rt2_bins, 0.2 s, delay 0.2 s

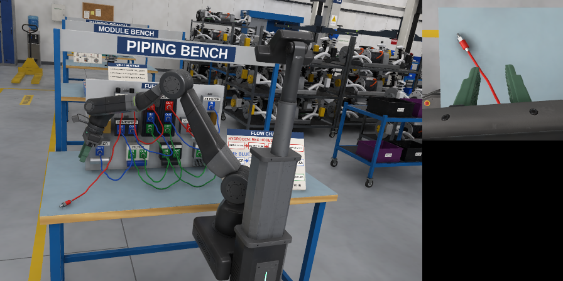R 459 540 178, -3 37 -93, 100 10 1, 33. Base. Camera -1059 576 753, 89 -35 -30, -34 -94 11

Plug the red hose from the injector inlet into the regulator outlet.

0 116 134 108 129 128 157 178 128 128 128
